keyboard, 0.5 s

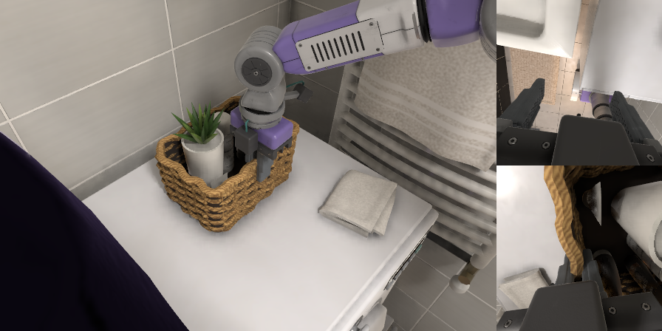R 21 489 467, -1 100 1, -74 -1 67, 12. L -180 286 131, 0 100 0, 70 0 71, 94. Camera 587, 0 72 70, 100 0 0

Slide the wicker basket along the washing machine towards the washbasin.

R> a44 s105 x12
